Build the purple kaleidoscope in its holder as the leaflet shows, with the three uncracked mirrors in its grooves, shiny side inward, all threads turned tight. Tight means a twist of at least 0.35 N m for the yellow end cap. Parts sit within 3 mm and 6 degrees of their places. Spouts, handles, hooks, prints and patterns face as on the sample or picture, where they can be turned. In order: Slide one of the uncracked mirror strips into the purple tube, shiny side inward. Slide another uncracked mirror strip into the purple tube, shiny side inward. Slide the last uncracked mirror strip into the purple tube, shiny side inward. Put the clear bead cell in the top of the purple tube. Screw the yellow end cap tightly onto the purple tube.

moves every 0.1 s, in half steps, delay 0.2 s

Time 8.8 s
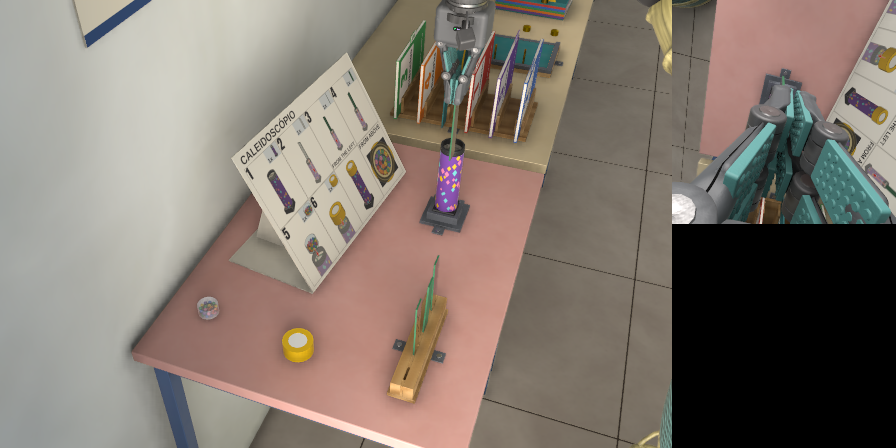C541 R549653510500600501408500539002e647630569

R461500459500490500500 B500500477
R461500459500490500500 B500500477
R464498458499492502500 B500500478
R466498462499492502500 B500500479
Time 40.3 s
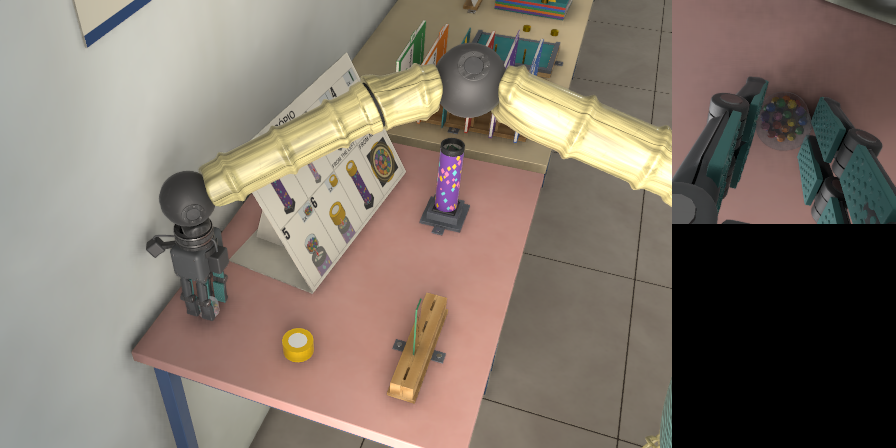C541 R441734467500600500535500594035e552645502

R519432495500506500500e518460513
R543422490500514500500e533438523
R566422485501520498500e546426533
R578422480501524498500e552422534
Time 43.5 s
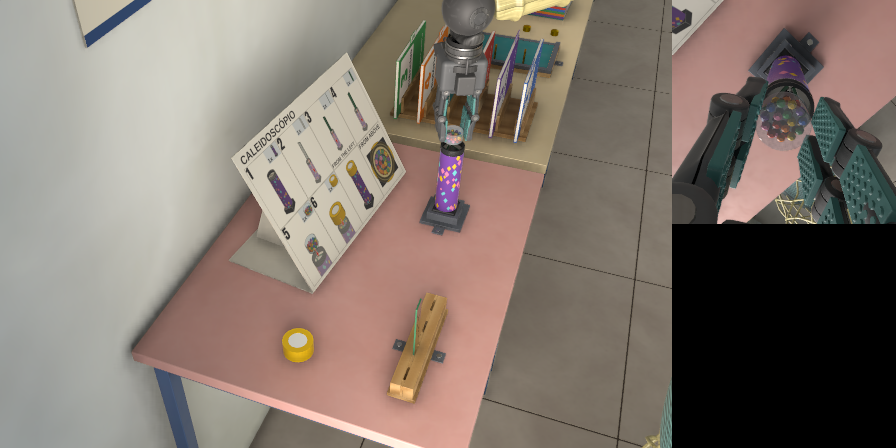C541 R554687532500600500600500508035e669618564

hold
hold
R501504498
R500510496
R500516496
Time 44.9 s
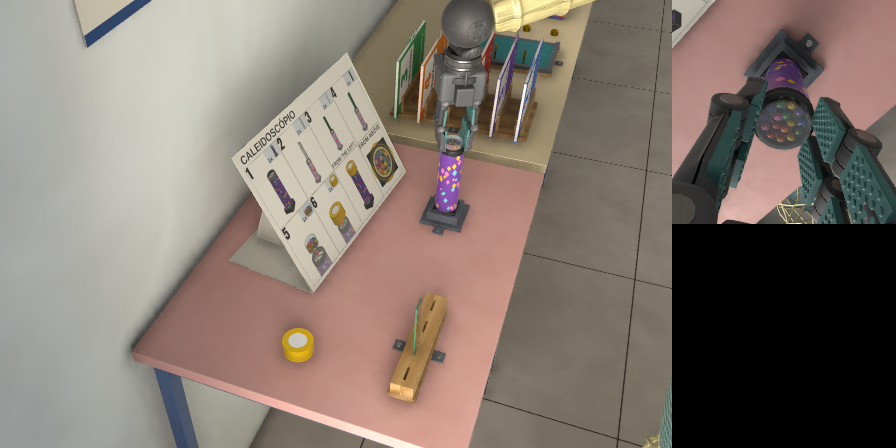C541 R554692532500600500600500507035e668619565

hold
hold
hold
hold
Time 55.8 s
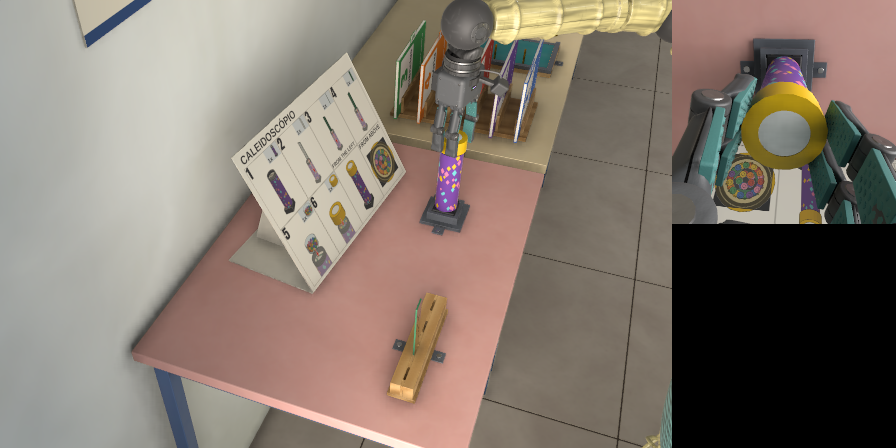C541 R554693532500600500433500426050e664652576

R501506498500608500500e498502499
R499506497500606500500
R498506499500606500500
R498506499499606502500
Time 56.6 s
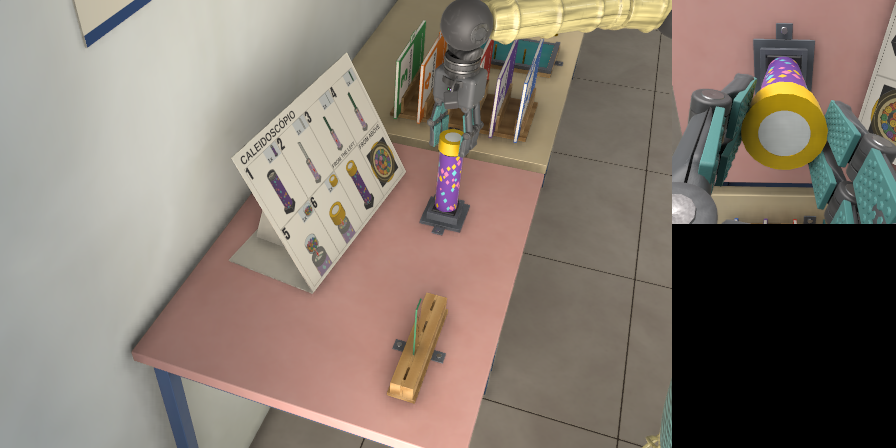C541 R554693532500600500426500567050e664649576

R498506499499606502500
R498506499499608502500
R498506499499608502500
R498506499500606500500e500500500
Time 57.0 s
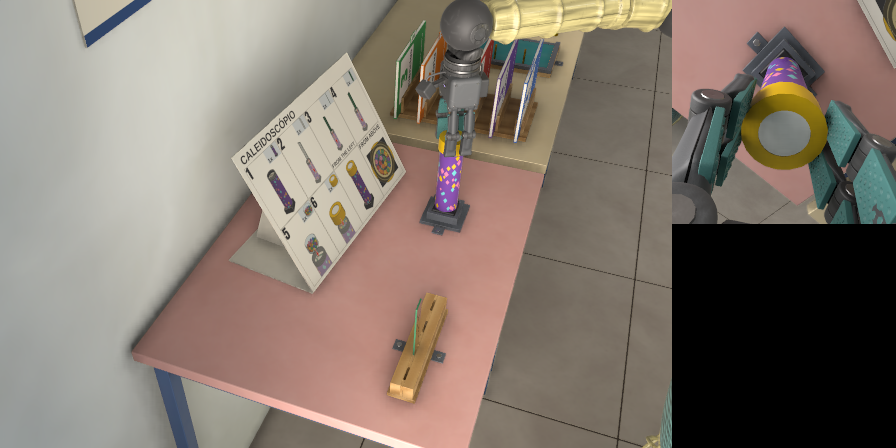C541 R554693532500600500495500600050e664649576

R498506499500606500500
R498506499501606503500
R498506499501608503500
R497506501501608503500e503498499
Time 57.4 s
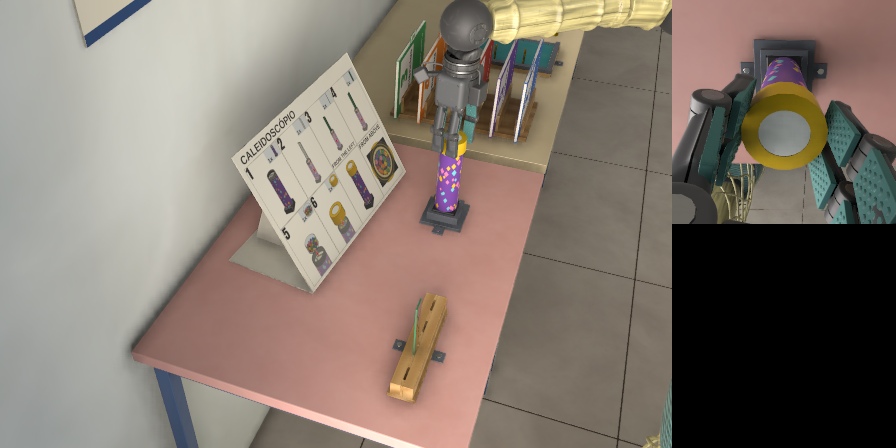C541 R554694532501600500567499574050e664648575

R497506501499606502500
R499506502501606503500
R500506500501606503500e504502500
R497506501502604501500
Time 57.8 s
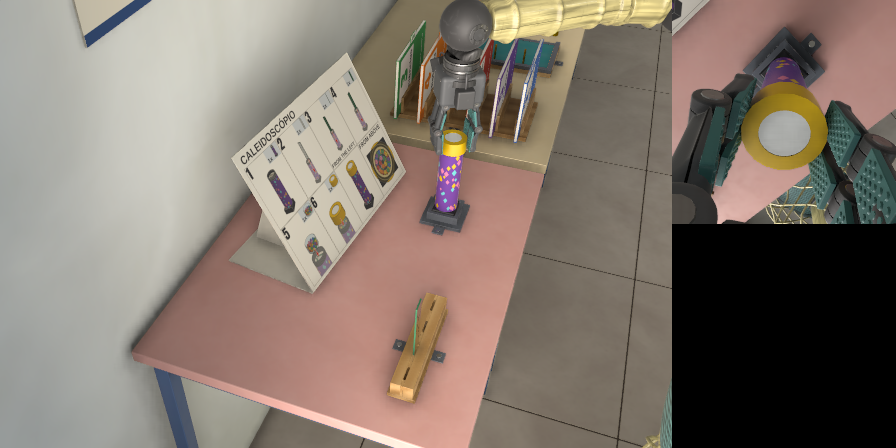C541 R554694532501600500599499514050e665646575

R497506501500596500500
R499506502501570503500
R500506500501542503500
R500506500502520501500
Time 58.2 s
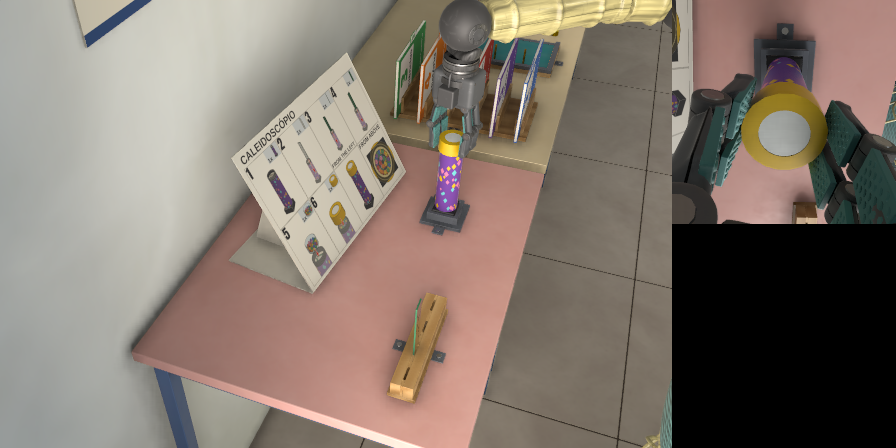C541 R553694532501600500576499435050e665644575

R499506502502508501500
hold
hold
hold
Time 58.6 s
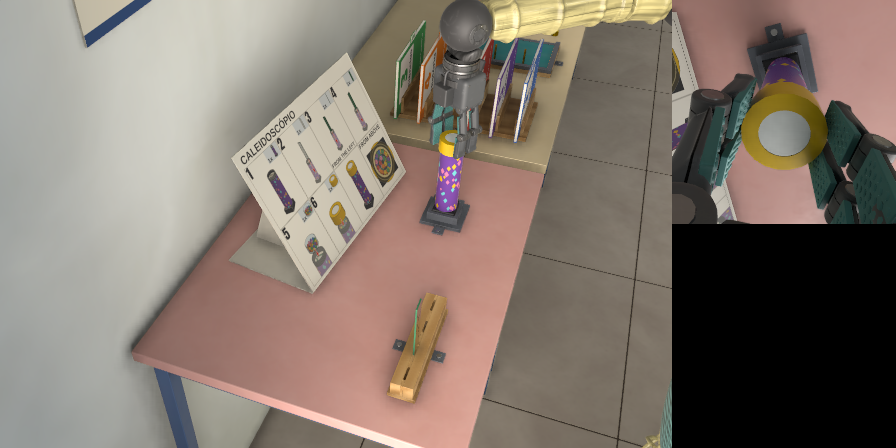C541 R554694532500600500562500421050e665644574

R500502500502500501514
R500500500502496501500
R500498500502482501500e499508502
R499496497500462500500
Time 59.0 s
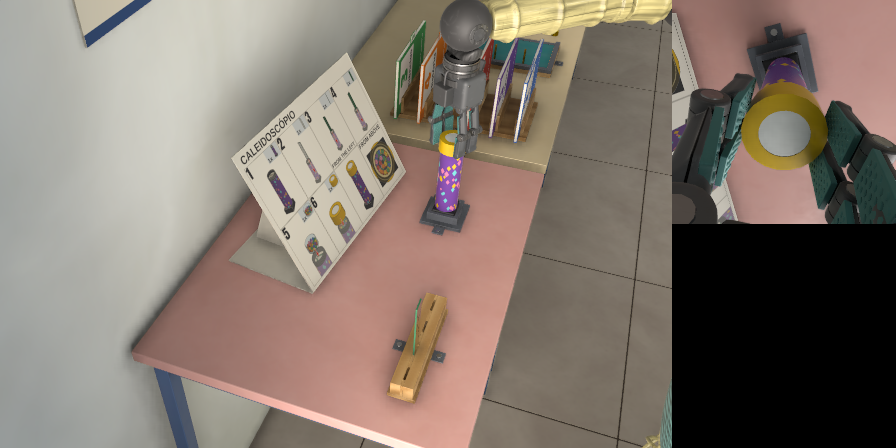C541 R554694532500600500562500421056e665644574

R499498497500434500500
R500500500500410500500
R500500500500398500500e501510503
R501500498500398500500
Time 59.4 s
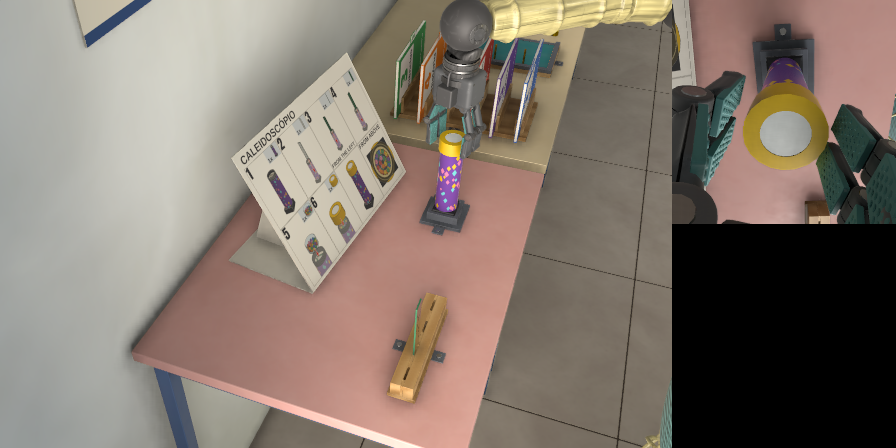C541 R553694532500600500581500442064e665645575

R499500497500398500500
R499498497500398500500e499506502
R499498497500398500500
R500500500500398500500
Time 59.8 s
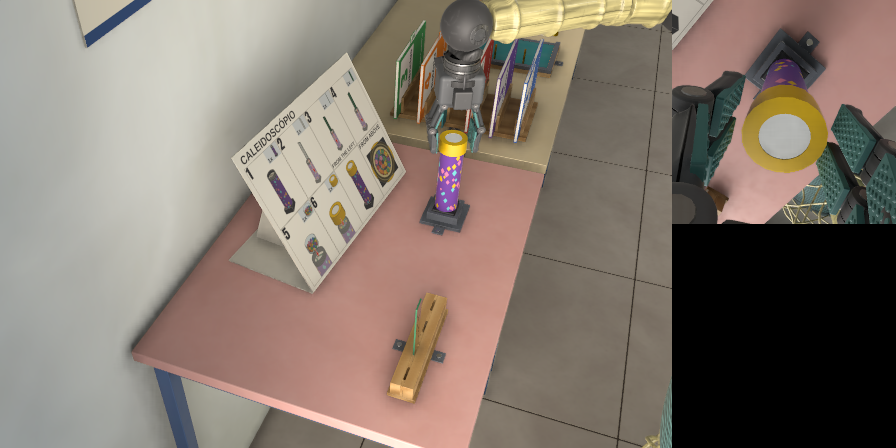C541 R554694532500600500599500513064e665646575

R500500500500398500500e499508502
R501500498500398500500
R499500497502400501500
R499498497502400501500e497504501
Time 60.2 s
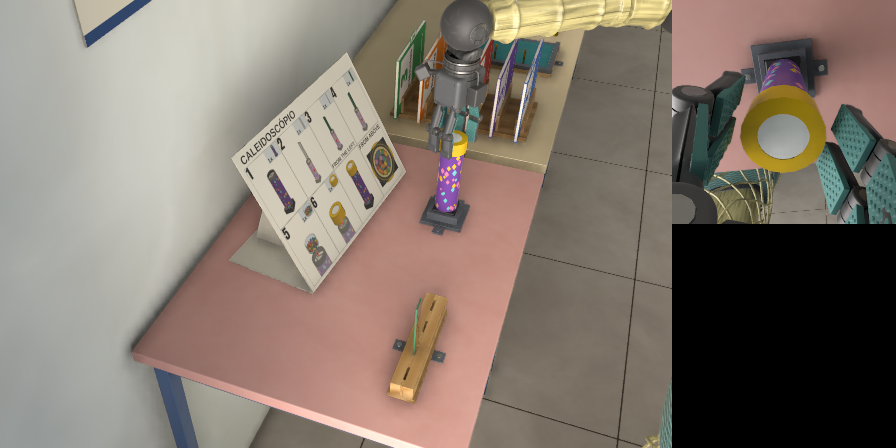C541 R554694532500600500563500578064e665648575

R501498498501398498500
R500500500501398498500
R498500499500398500500e501508503
R499500497500398500500
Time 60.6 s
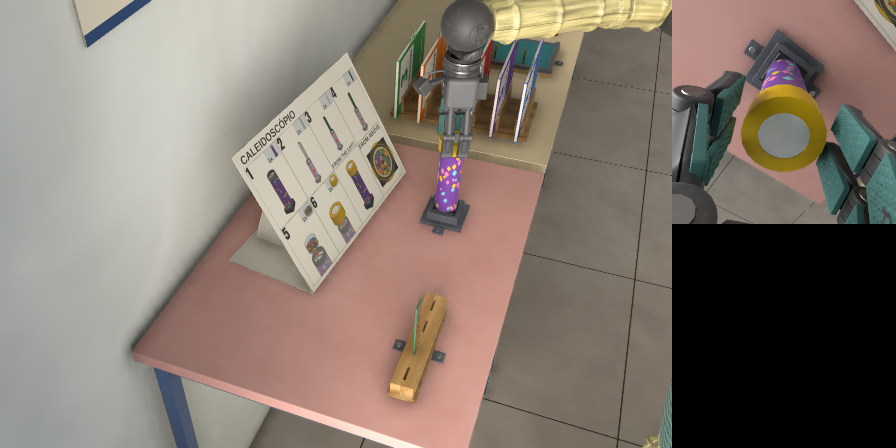C541 R554694532500600500493500600064e665649576

R501500498500398500500
R500498500500398500500e499508502
R500498500500400500500
R498500499500400500500
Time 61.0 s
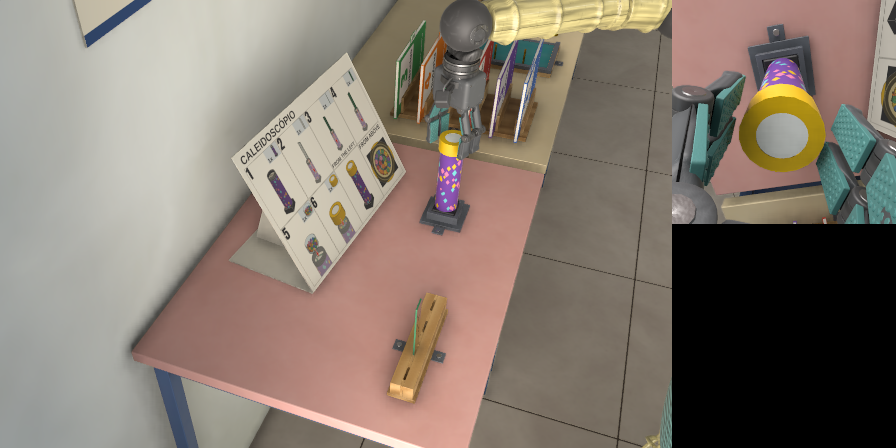C541 R554694532500600500426500567064e664650576

R499500497500398500500
R501498498500398500500e499508502
R501498498500398500500
R500500500500398500500
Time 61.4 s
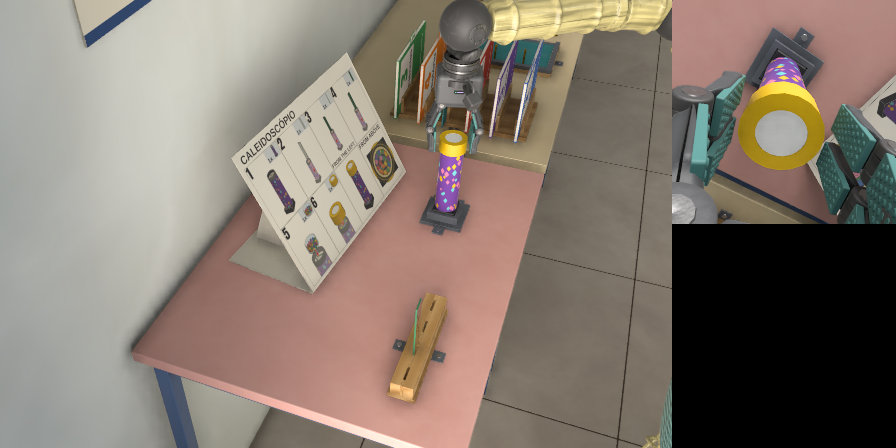C541 R553694532500600500400500498064e664650576

R501500498500398500500
R501500498500398500500e499510502
R501500498500398500500
R498500499500400500500
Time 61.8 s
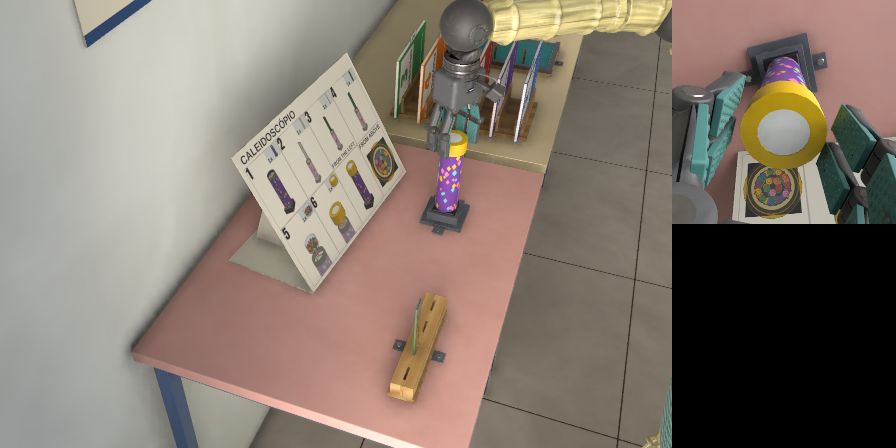C541 R554694532500600500429500430064e664651576

R499498497500404500500
R499498497500426500500
R501500498500452500500
R500500500500476500500
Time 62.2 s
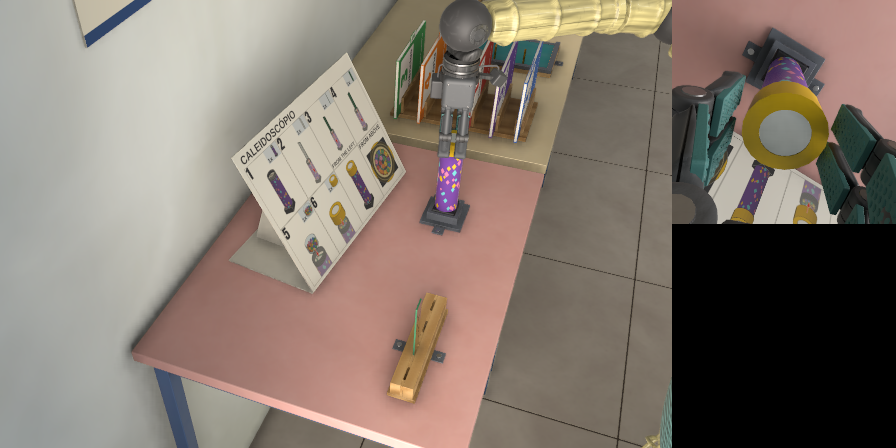C541 R553694532500600500494500400064e664653576

hold
hold
R501498498500500500479
hold
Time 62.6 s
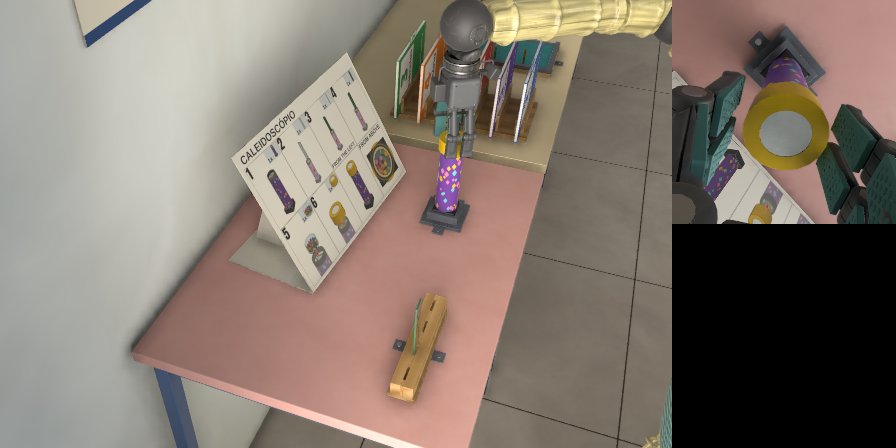C541 R554694532500600500517500402064e664653576

hold
hold
hold
hold
